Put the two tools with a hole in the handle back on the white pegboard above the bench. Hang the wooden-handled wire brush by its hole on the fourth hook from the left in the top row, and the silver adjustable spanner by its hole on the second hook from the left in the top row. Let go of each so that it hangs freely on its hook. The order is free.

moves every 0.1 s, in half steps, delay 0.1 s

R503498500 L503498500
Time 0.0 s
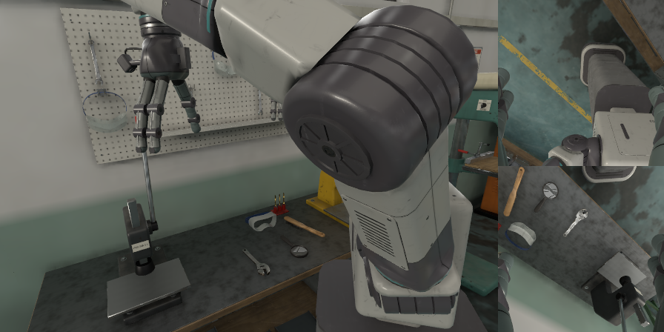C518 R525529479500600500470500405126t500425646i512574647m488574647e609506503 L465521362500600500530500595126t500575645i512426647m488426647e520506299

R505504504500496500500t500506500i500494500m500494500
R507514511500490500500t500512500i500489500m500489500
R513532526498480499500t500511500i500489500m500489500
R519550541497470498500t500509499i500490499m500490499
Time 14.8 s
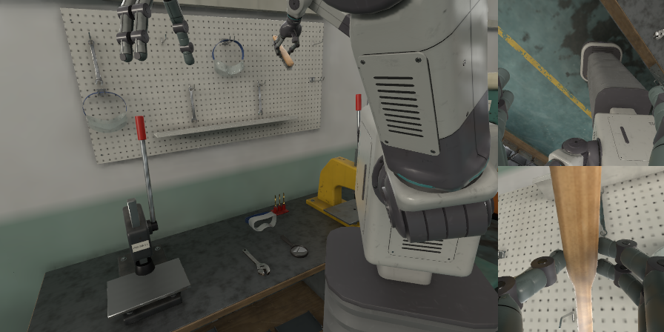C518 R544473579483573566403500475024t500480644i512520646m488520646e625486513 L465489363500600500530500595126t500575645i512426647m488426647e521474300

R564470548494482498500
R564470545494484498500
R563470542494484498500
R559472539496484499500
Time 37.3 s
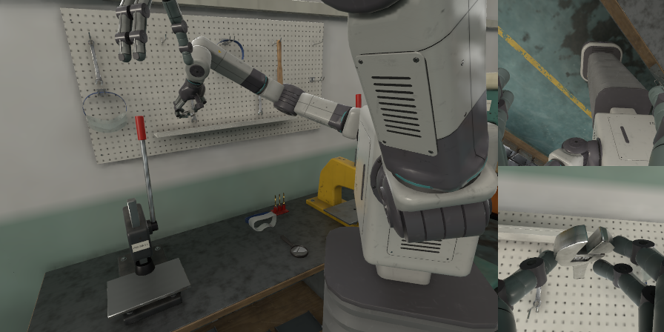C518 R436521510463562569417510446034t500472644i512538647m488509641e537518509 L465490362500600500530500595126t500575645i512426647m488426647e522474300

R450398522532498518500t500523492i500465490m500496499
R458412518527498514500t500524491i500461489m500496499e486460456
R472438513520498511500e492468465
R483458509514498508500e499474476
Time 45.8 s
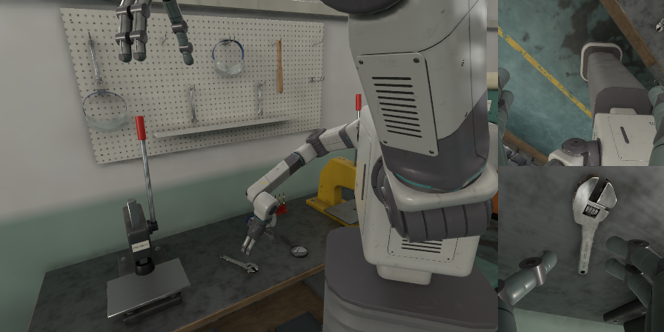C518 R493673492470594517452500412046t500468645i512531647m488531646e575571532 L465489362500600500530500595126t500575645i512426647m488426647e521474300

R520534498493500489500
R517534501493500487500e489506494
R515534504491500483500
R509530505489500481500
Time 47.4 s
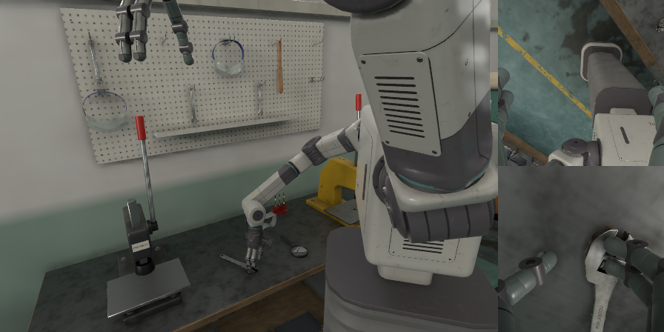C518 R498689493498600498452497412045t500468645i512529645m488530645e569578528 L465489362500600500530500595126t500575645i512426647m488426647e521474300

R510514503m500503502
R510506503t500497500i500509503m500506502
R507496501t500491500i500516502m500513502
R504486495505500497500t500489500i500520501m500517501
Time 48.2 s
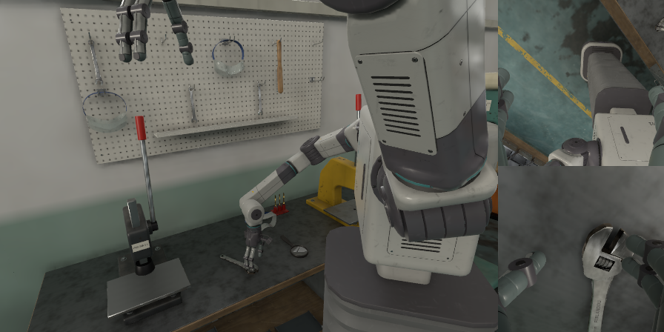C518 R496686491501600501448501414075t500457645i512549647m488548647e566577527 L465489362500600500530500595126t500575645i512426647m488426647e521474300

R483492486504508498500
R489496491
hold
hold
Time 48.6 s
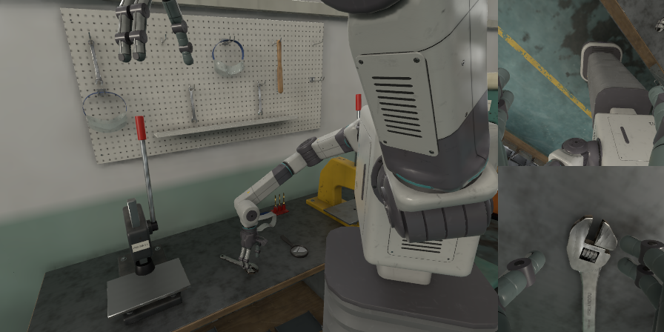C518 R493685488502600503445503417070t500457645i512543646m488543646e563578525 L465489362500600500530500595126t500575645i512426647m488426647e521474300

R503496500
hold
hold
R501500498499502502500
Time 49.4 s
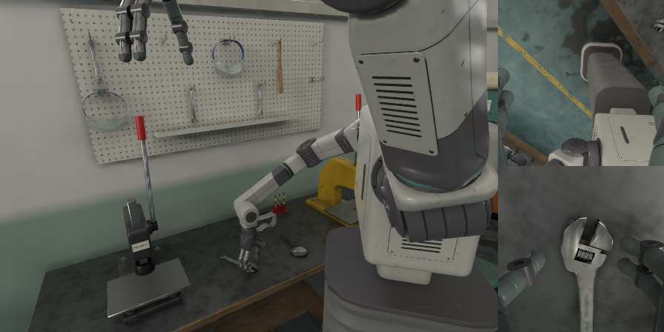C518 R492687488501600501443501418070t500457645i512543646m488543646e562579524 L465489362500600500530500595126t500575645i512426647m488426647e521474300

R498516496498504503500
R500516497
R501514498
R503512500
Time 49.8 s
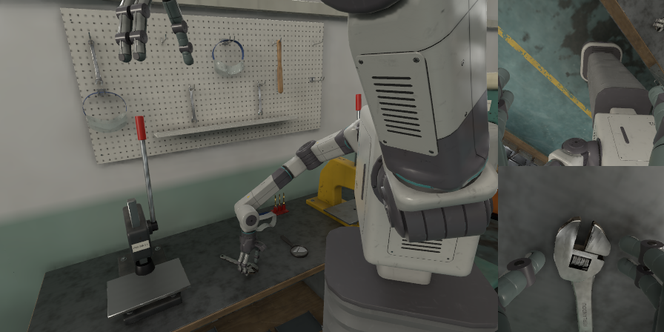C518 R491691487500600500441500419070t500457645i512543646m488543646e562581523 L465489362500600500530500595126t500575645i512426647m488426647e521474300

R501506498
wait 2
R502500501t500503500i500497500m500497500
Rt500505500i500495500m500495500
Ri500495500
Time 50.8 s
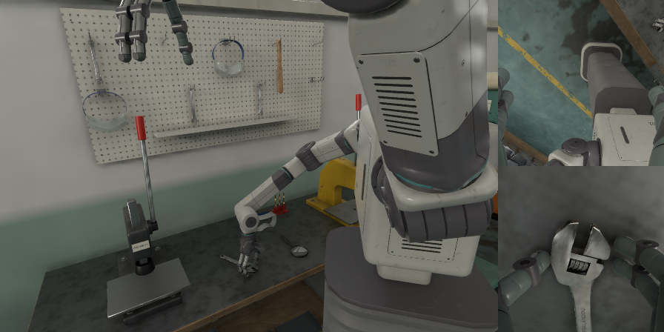C518 R491692487500600500441500419057t500463645i512538646m488537646e562582522 L465489362500600500530500595126t500575645i512426647m488426647e521474300

Rt500499500i500495500m500495500
Ri500495500m500495500
Ri500501500m500495500
hold
Rm500495500
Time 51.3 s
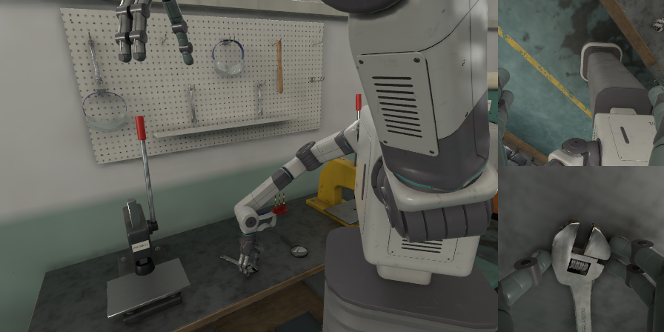C518 R491692487500600500441500419053t500463645i512534646m488531646e562582522 L465489362500600500530500595126t500575645i512426647m488426647e521474300

hold
Rm500496500
Rm500496500
Rt500501500m500500501
Rt500512498i500491499m500492498
Rt500524494i500482497m500483496
Rt500531489i500476494m500476492
Rt500529490
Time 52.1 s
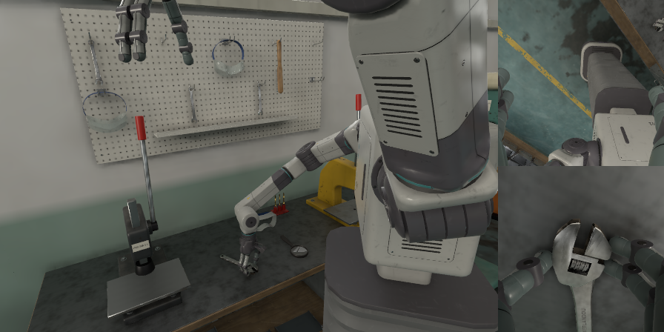C518 R491692487500600500441500419048t500466645i512533646m488528646e562582522 L465489362500600500530500595126t500575645i512426647m488426647e521474300

Rt500530490i500474494m500474492
Ri500474493
hold
Rm500475492
R503498502
R503494502
R504486501
R503476500
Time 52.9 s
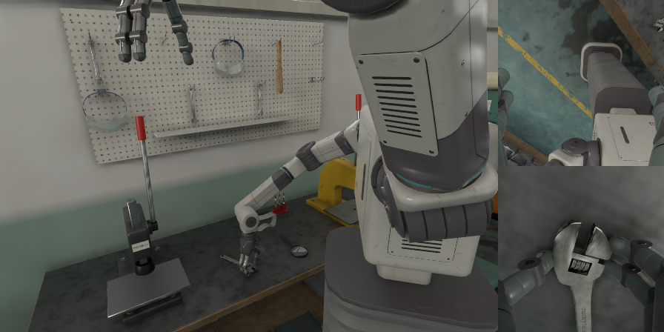C518 R491692487500600500441500419046t500467645i512533646m488527646e562581523 L465489362500600500530500595126t500575645i512426647m488426647e521474300

R501466498e498480512
R501458498
R500456500
R500456500
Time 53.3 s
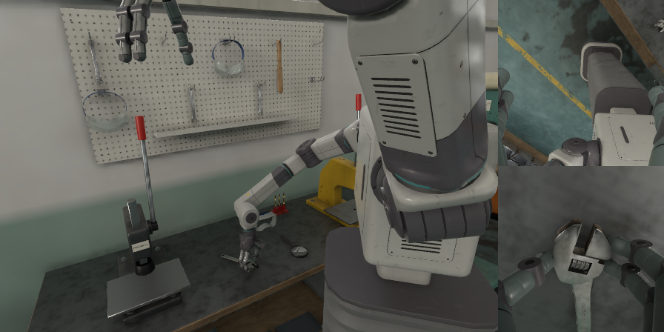C518 R492685487500600500441500419046t500467645i512533646m488527647e563577525 L465490362500600500530500595126t500575645i512426647m488426647e521475300

R501466498
R502478497
R501488498
hold
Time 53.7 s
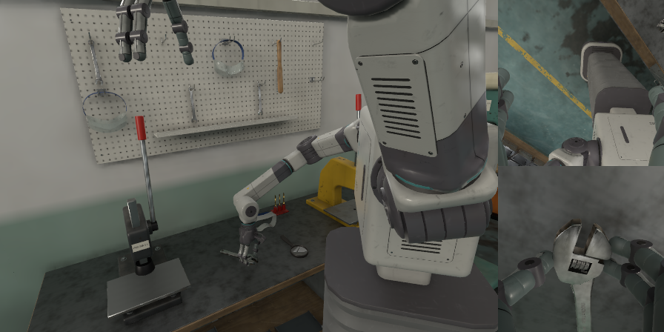C518 R491680487500600500441500419046t500467645i512533646m488527647e564576526 L465489362500600500530500595126t500575645i512426647m488426647e521475300

hold
R501488498502500501500
R503478500503500502500
R503464500503500505500
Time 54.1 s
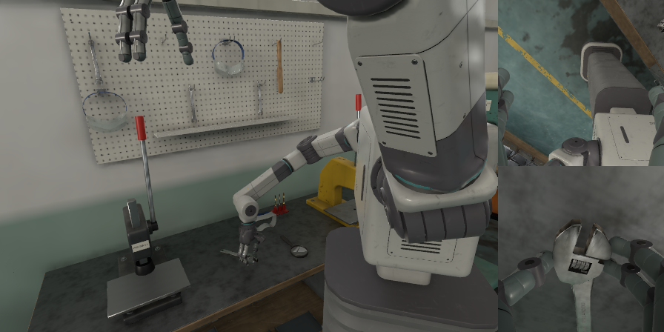C518 R491679487500600500441500419046t500467645i512533646m488527647e564575527 L465489362500600500530500595126t500575645i512426647m488426647e521475300

R503448500505500507500
R501428498509500507500
R501412498511500509500
R497400500513502510500
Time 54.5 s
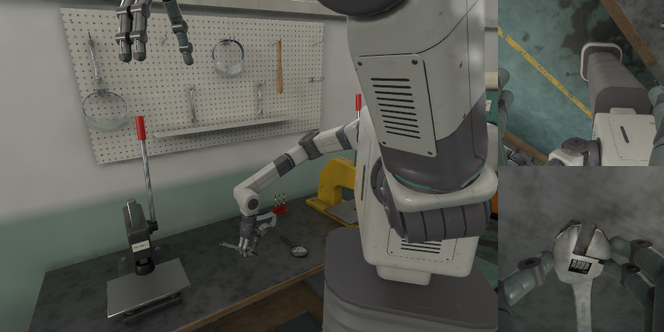C518 R491667487496600505441501419046t500467645i512533646m488527647e567569531 L465489362500600500530500595126t500575645i512426647m488426647e521475300

R496394505513502510500e512456517
R493388509513502510500e509454515
R489388514514502511500e507452513
R485386519514502511500
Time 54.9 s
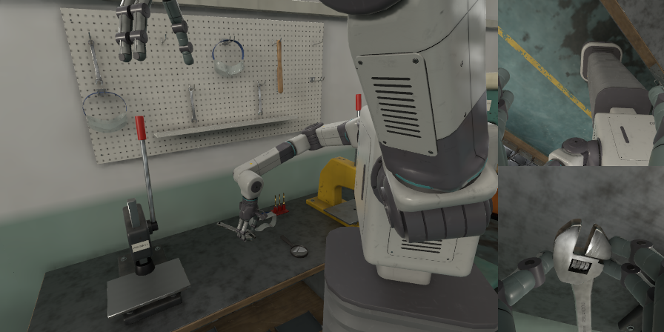C518 R490645489489598514440504420046t500467645i512533646m488527647e570559534 L465489362500600500530500595126t500575645i512426647m488426647e521474300

R484386523514500511500
R483386525514502511500
R484386523514502511500
R483384522514502511500
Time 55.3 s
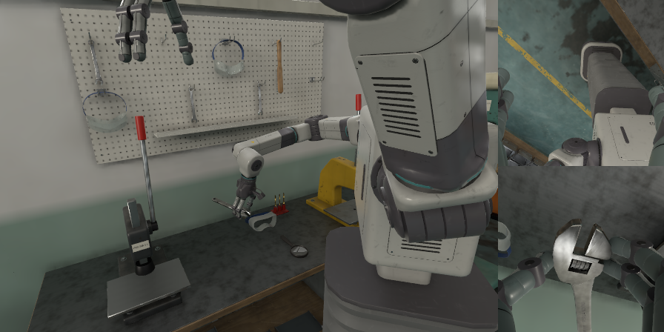C518 R486622495481595523439507421046t500467645i512533646m488527647e572552536 L465489362500600500530500595126t500575645i512426647m488426647e521474300

R483384522516500512500
R481386524516502512500m500474490e496462499
R484388523514502511500e496460499 Le498500503
R483386522514502511500e494460498
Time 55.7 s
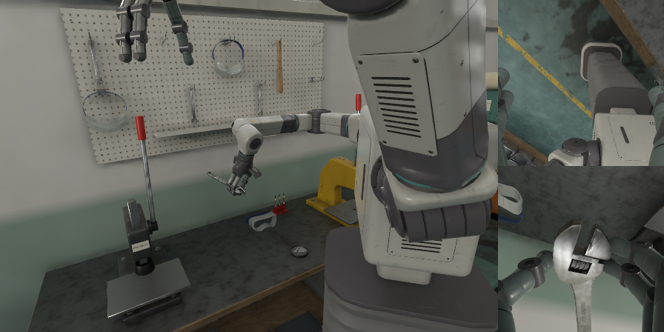C518 R482599500474591533437509423046t500467645i512533646m488527647e573544537 L465489362500600500530500595126t500575645i512426647m488426647e521474300

R484388523516502512500
R481382524516502512500
R481384524514500511500
R483388522513500513500
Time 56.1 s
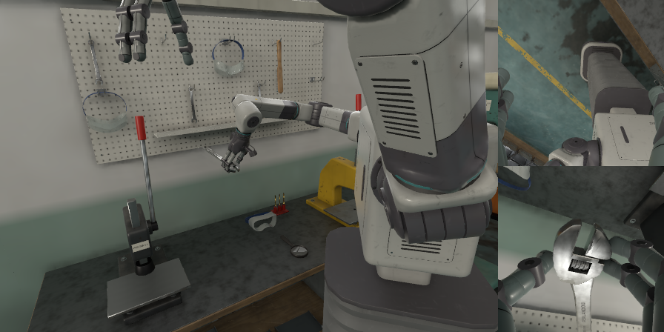C518 R477575505467585542436512424046t500467645i512533646m488527647e572537536 L465489362500600500530500595126t500575645i512426647m488426647e521475300

R484388523514502514500
R483386525514502514500e489462491
R483386525516502512500e490456490
R481386524514500511500
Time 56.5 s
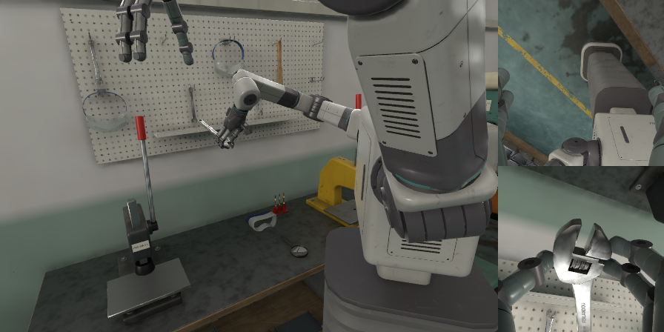C518 R473552511460577549434513426046t500467645i512533646m488527647e570529535 L465489362500600500530500595126t500575645i512426647m488426647e521474300

R484390523514500511500
R483384525513502513500
R483386525511502511500
R483386525508502509500
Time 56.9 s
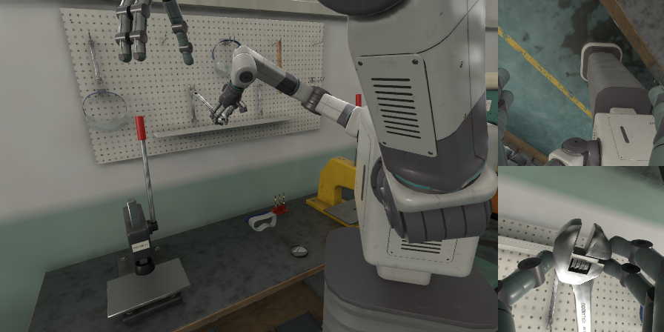C518 R469529517455569556432514428046t500467645i512533646m488527647e567522532 L465489362500600500530500595126t500575645i512426647m488426647e521475300

R483388525505500507500
R481384524503500505500
R483388525e476448469
R483390525
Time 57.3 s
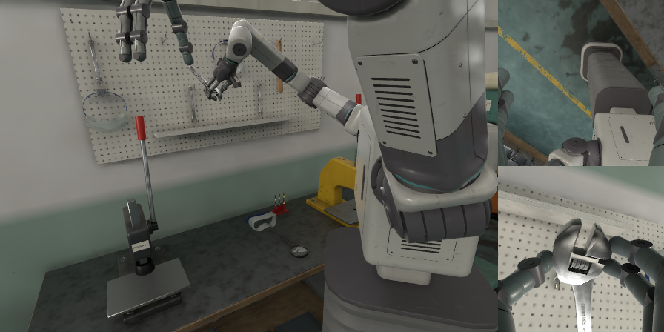C518 R464506523453567558432514428046t500467645i512533646m488527647e563513526 L465489362500600500530500595126t500575645i512426647m488426647e521474300

R482394526502502504500
R479408527
R477414533
R476428534
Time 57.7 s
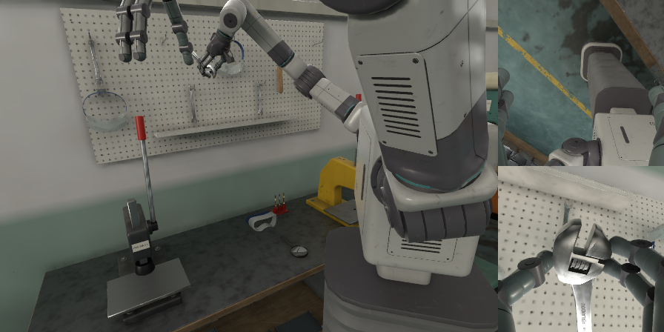C518 R459486529453566558431513429046t500467645i512533646m488527647e557503518 L465489362500600500530500595126t500575645i512426647m488426647e521474300

R476440534
R478454528
R483466522
R490474515
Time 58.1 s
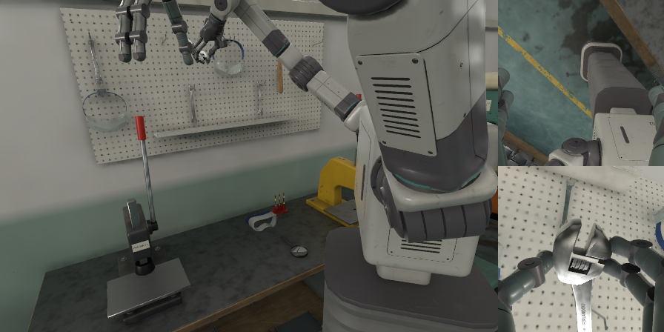C518 R454476535453566558431513429046t500467645i512533646m488527647e553498511 L465489362500600500530500595126t500575645i512426647m488426647e521474300

R495482509
hold
R503494500
hold
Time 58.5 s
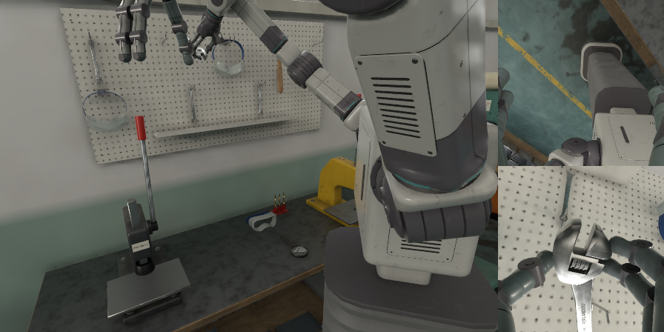C518 R452472538453566559431513429046t500467645i512533646m488527647e551495507 L465489362500600500530500595126t500575645i512426647m488426647e521474300

hold
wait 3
R505496497
hold
hold
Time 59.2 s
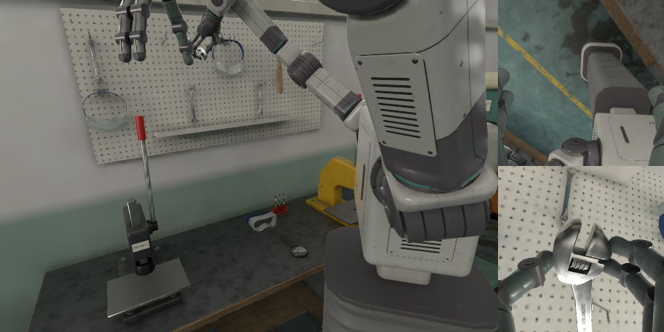C518 R452473538453566559431513429046t500467645i512533646m488527647e551495508 L465489362500600500530500595126t500575645i512426647m488426647e521474300

hold
R501496496
R495496493500500500500
R485496490
R476498489
R472498488500500500500
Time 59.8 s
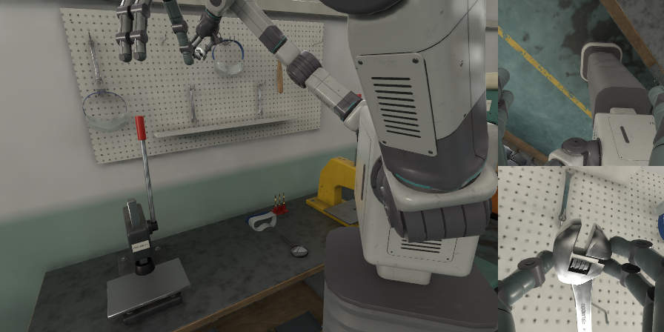C518 R449473537453566558431513429046t500467645i512533646m488527647e549494504 L465489362500600500530500595126t500575645i512426647m488426647e521474300

R473500489
R474498487
R476498489
R482500491500500500500
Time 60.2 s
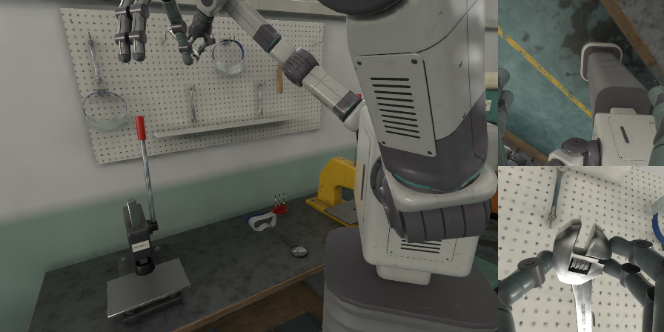C518 R444473536453567558431513429046t500467645i512533646m488527647e545493499 L465490362500600500530500595126t500575645i512426647m488426647e521474300

R488502496
R494504501
R500508503
R503508502
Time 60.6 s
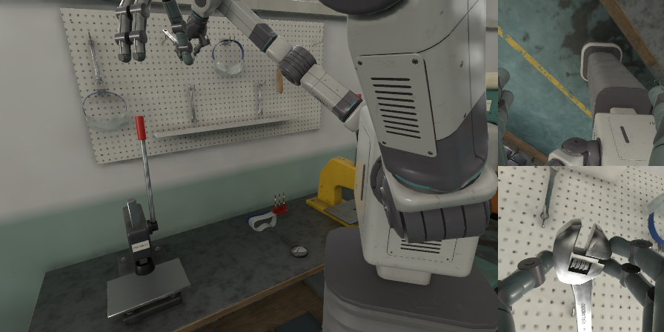C518 R440475535454567558431514429046t500467645i512533646m488527647e542492493 L465489362500600500530500595126t500575645i512426647m488426647e521474300

R506506502
R506504502
R506502499
R501502498
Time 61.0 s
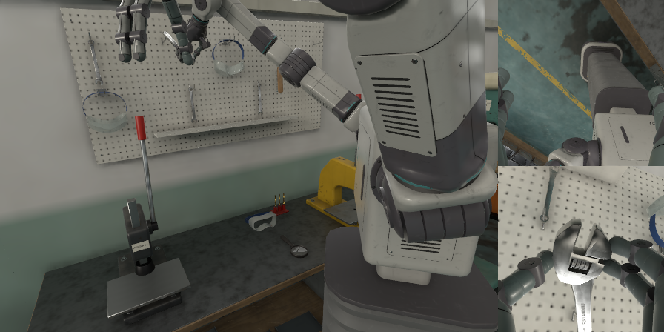C518 R440477536454567558431513429046t500467645i512533646m488527647e543494496 L465489362500600500530500595126t500575645i512426647m488426647e521474300

R502502501
R502502501
R503502502
R504500501
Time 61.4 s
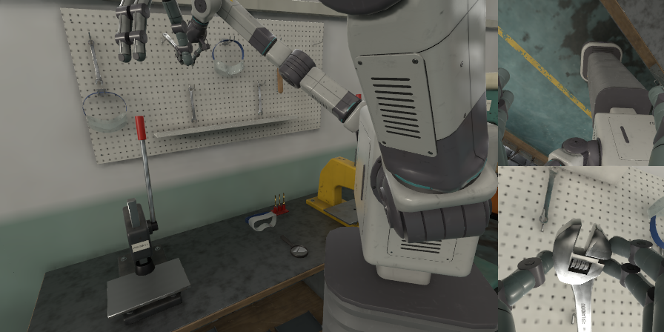C518 R439478536454567558431513429046t500467645i512533646m488527647e542495497 L465489362500600500530500595126t500575645i512426647m488426647e521474300

hold
hold
hold
R503502500503500502500t500529491m500473489
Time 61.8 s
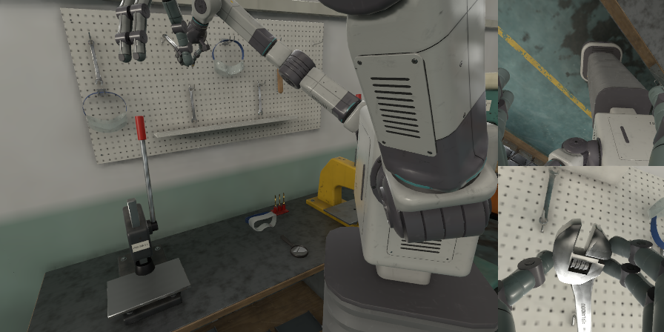C518 R439478536454567558431513429046t500467645i512533646m488527647e543495497 L465489362500600500530500595126t500575645i512426647m488426647e521474300

R499508504505500504500
R493520512509502507500
R488526518514504514500
R484530520519504518500
